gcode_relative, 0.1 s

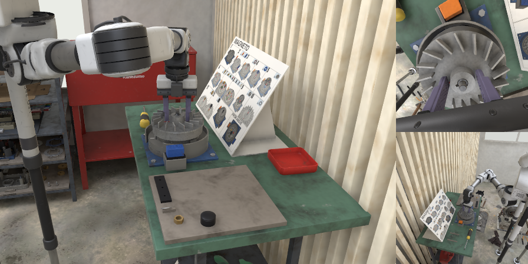R 585 121 91, 0 0 -100, 100 4 0, 49. Base. Camera 636 -888 519, 1 90 -43, 100 0 2

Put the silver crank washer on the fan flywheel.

G91 G1 X-0.1 Y0.1 Z12.8
